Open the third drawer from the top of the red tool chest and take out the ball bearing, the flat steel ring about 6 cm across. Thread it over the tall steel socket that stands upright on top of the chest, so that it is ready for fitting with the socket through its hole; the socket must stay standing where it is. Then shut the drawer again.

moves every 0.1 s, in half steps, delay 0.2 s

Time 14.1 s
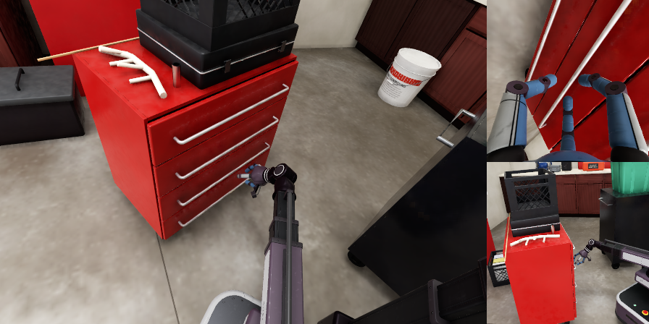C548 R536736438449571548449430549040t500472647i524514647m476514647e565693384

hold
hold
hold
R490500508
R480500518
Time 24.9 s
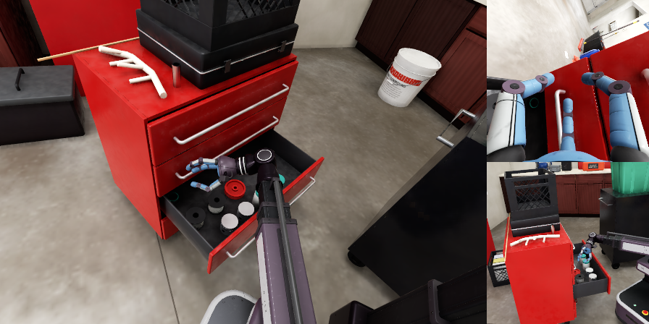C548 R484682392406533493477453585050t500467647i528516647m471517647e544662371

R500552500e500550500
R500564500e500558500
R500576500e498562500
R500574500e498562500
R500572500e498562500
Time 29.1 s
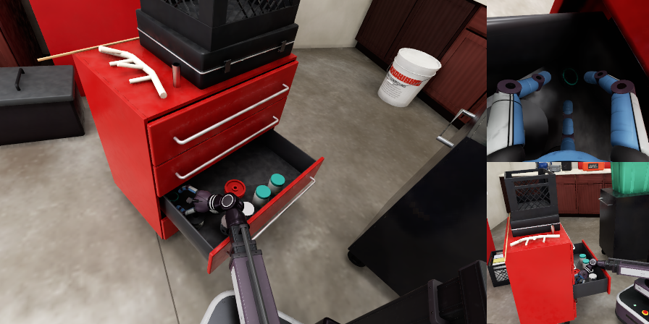C548 R471745408424555534531484594069t500457647i537521647m463521647e524711364

R479508526520464488500
R482506522520462490500
R486506522520462490500
R490506518518464492500
R494506516516468492500
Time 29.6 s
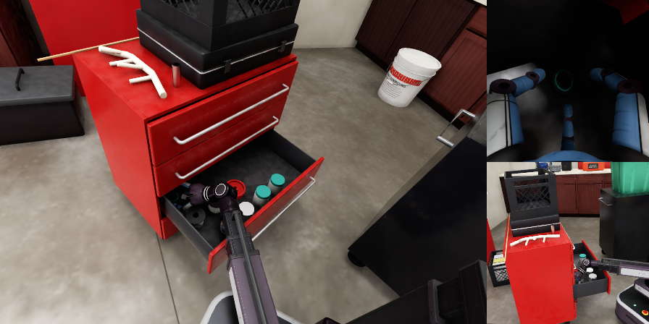C548 R466747414423558525508471595079t500452647i541523647m459524647e520711376

R496506512514474494500
R498504510512480494500
hold
R500502504504492498500
hold
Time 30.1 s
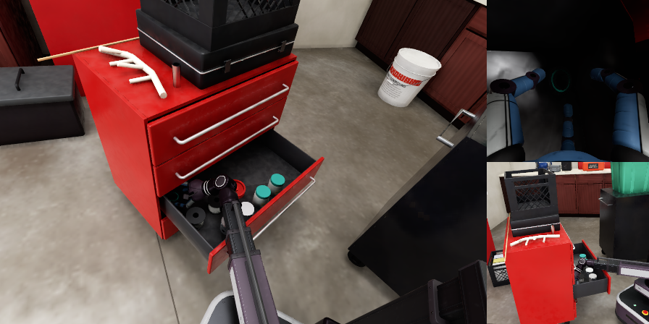C548 R465748417422560516489461592079t500452647i541524647m459524647e519711383

hold
hold
R492504500500500498500
R486508502500500494500
R478512502500500492500
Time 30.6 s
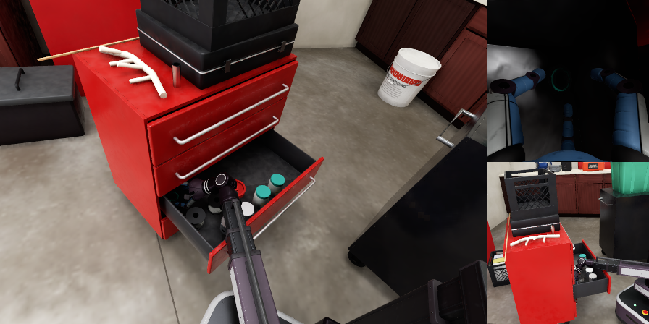C548 R465748417422561514486461591079t500452647i541524647m459524647e519711384

R474516505500500490500
R472516505498500490500
R470516505498500490500
R472516505498500490500
R474514505500500490500
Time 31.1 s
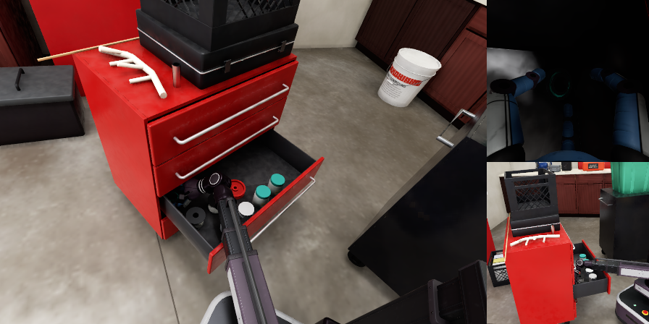C548 R460751418426565514484462591079t500452647i541524647m459524647e513711385

R478512502500500492500
R484510502500500494500t500503500i497499500m502498500
R490506502498500496500m503498500
R496504502t500507499i491495498m509495498
R498504500500500498500t500502500i498499500m502499500
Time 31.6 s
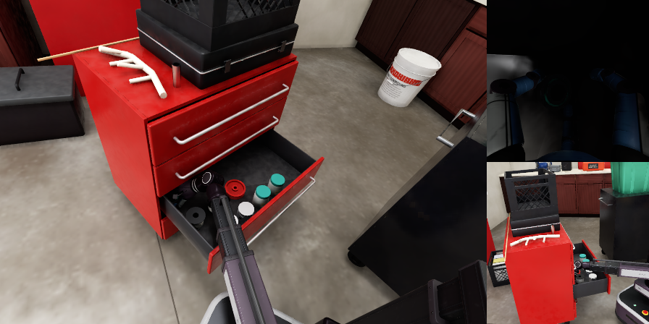C548 R456754418429569513482464591075t500454647i540523647m460523647e508711387

hold
Rm497502501
R500500500t500503500i497498500m503499500
Rt500505500i495497500m504497500
Rt500505500m504497500
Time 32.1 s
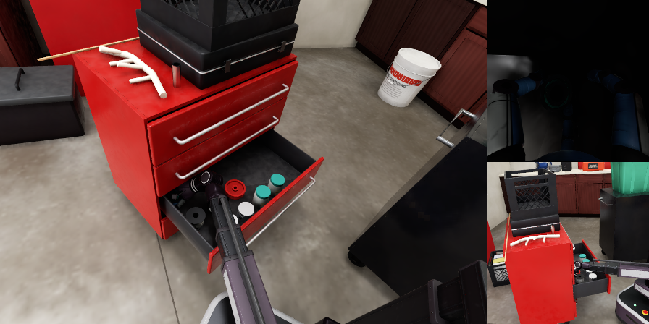C548 R456754418430570513481464591069t500457647i537521647m463522647e507711387

Rt500501500i499499500m501499500
Rt500505499i494497498m508495498
Rt500511497i488493496m514491496
Rt500514496i485491495m518489494
hold
Rt500516497i492496498m515485495
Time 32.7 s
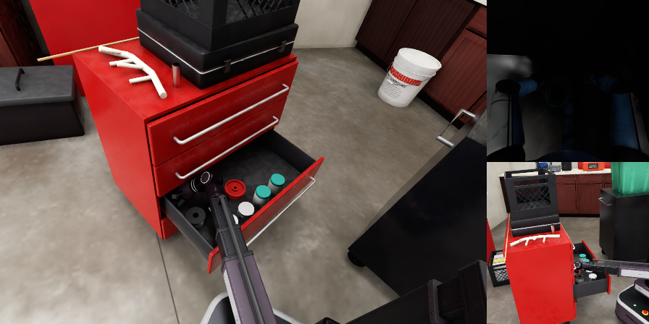C548 R456754419430570513481464591056t500460646i525515644m468521646e507711387

Ri496498499m513484495
Ri498499500
Rt500512497i502501501m510484496
Rt500509498i506503503m506486498
R502498496t500506498i510505503m502489499
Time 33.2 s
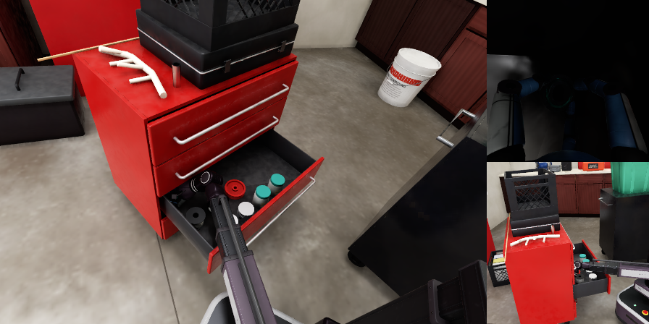C548 R456754419430570513481464591047t500462647i516509642m470523646e507711387

R506494490498504504500t500505499i509505503m502491499
R512488482496508508500
R519480472494512514500t500509498i498499499m510490497
R527472463494516518500t500514497i491495497m516487495
R535464455494518524500t500516496i489494496m518486494
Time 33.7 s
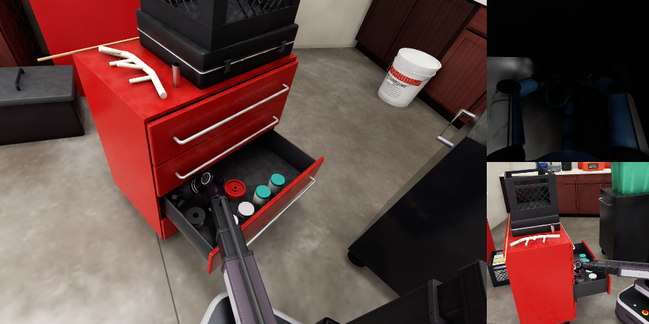C548 R457753417428568514484464592057t500460647i526515645m465520647e510711384

R543458451495522528500
R551452451495524530500t500513497i499499500m514485495
R559446457497522534500t500510497i505503502m509486496
R563440469501516534500t500507498i508505503m505488498
R558440481507504532500t500506499i509505503m503490499
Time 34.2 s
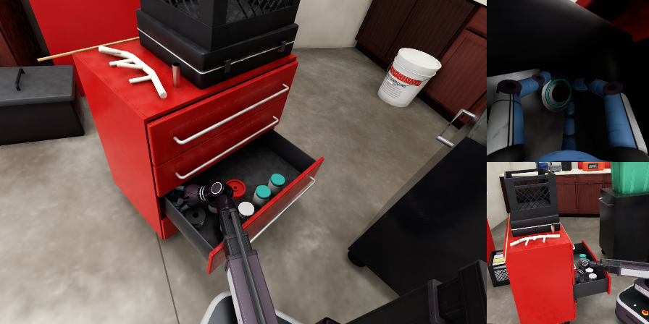C548 R464746408420556522503467594048t500462647i516509642m468522647e522711369

R544448491511488526500i505503502m505491498
R530458493514472520500t500511498i498499499m512489496
R520468492514464514500t500515496i491495496m518487493
R518474484512460510500t500516496i491495496m519486493
R522480476510458508500t500515496i495497498m516485494
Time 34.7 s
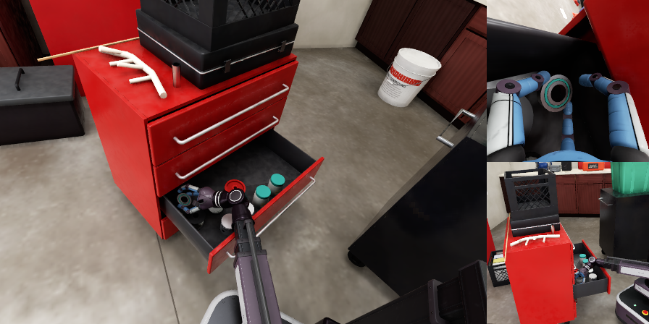C548 R473735405410539521506463593054t500461647i523513644m466520647e533711368

R525484467510456508500t500513496i500500501m512485495
R529486465508456508500t500511498i504502502m510485497
R533490463508456506500t500509498i505503502m507487497
R537492465506456504500i505503502m506488498
R541494467506458502500t500508498i504503501m507490498
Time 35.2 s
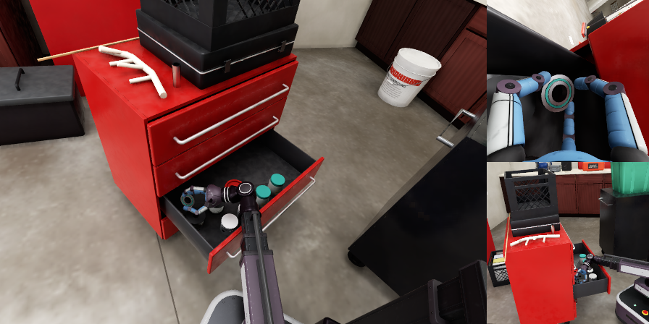C548 R478731399406533497483456588050t500461647i519511643m467521647e539711376

R539496469506460502500t500510498i501500500m511488497
R536498475504466502500t500512497i497498498m514487495
R530500481502474502500t500514496i494497497m516486494
R522502488502482500500i495497498
hold
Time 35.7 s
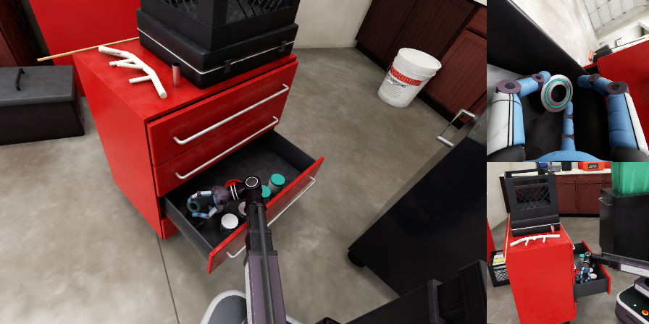C548 R485730392409532474461453579052t500461647i521512643m466520647e543711384

Rt500513497i500500501m513485495
R502500500500498500500
Rt500511497i502501501m511486496
Rt500510498i503502501m510487497
R500498500t500509498i504502501m508488497
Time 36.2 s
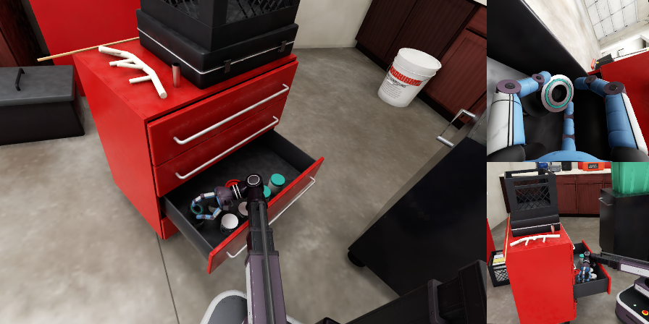C548 R487731391410532469456452576050t500461646i518510643m467521647e544711385

R500494500m509488497
R500488500t500511497i500501500m511487496e500488500
R500478500t500513497i497498499m514486495e500478500
R500468500t500514496i495497498m516485494e500468500
R500456500e500456500
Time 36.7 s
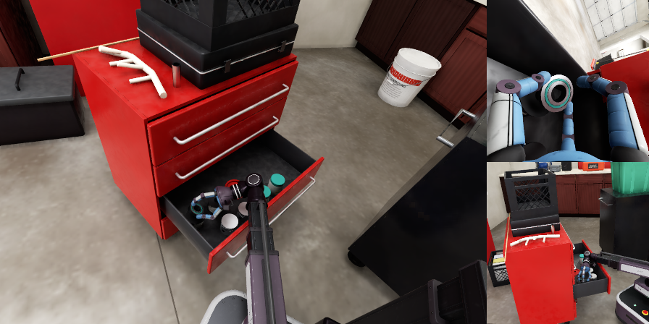C548 R488730391410531468456452576053t500461647i521512644m466520647e544710385

R500446500t500514497m515485495e500448500
R500436500t500513497i501501500m513485495e500442500
R500428500t500512497i503502501m512486495e502440500
R500424500t500511498i504502502m511486497e502438500
R500426500e502438500
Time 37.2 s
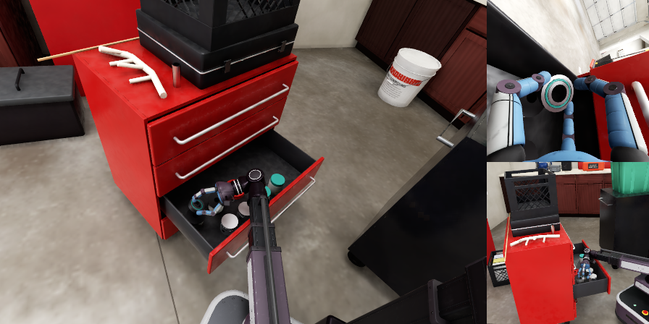C548 R487720391410531468456452576049t500461646i517510642m467521647e544700385

R500430500t500512497i500500501m512486496e502438500
R500430500i499500499e500438500
R500432500i499500499e500438500
R500432500t500511498i501500500m512487496e500438500
R500432500m511487496e500438500
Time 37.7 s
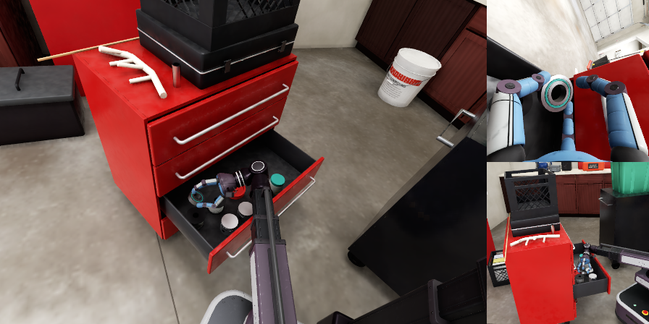C548 R487707391410530468457452576051t500461647i519511643m466520647e544687385

R500432500e500438500
R500432500e500438500
R500432500t500511497i501501500m511488496e500438500
R500432500e500438500
R500432498e500438500
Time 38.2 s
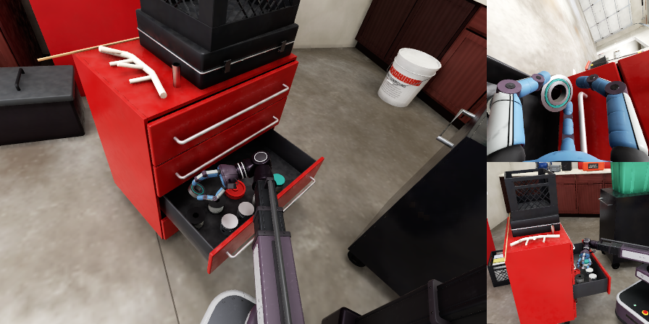C548 R487695391410530468457452576052t500461647i520511643m466520647e544675385

R500432498e500438500
R500432500i499499500m513487496e500438500
R500432500t500512497i498499499m514486495e500438500
R500432500t500513497i497498499m515486495e500438500
R500434500m514486495e500438500
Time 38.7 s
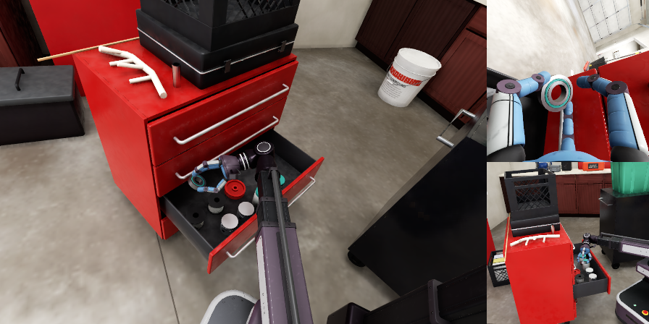C548 R487682391410530468457452576052t500461647i521512643m466520647e544662385

R500432500t500512497i499500500e500438500
R500430500i501501500m513487495e500438500
R500432500e500438500
R500432500t500511498i502501501m511487496e502438500
R500434500m511487496e500438500
